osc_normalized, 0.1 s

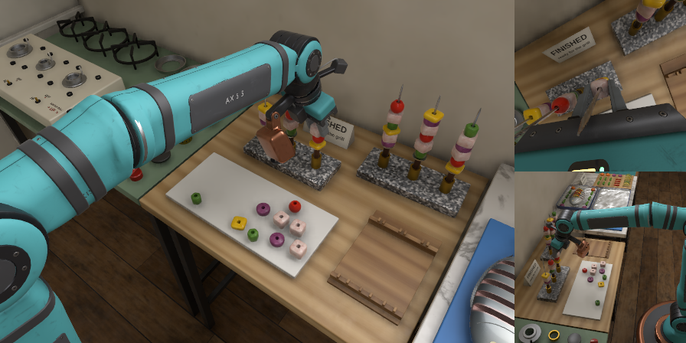R 750 -88 151, 34 -10 -93, -29 -96 0, 28. Camera 120 -371 737, 55 41 -73, 54 -84 -6

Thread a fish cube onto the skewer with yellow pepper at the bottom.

[0.000, 0.000, 0.000, 0.000, 0.000, 0.000, 0.20]
